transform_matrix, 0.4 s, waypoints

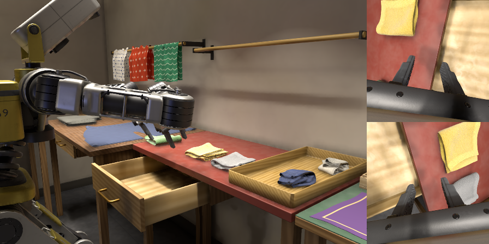R 485 -116 863, 44 11 -89, 90 -1 44, 50. L 487 44 863, 42 -30 -86, -90 2 -44, 50. Base. Camera -121 -999 1130, 57 80 -18, 81 -58 -2
right matrix: -0.039 0.897 0.441 0.485 0.994 -0.010 0.107 -0.116 0.101 0.443 -0.891 0.863; gripper: 0.050
left matrix: -0.144 -0.897 0.418 0.487 -0.955 0.015 -0.296 0.044 0.259 -0.442 -0.859 0.863; gripper: 0.050
base: 0.000 0.000 0.000

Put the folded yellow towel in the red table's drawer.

right matrix: 0.012 0.850 0.526 0.561 1.000 -0.013 -0.001 -0.119 0.005 0.526 -0.850 0.835; gripper: 0.053
left matrix: -0.191 -0.848 0.495 0.562 -0.938 0.009 -0.347 -0.023 0.289 -0.531 -0.797 0.835; gripper: 0.053
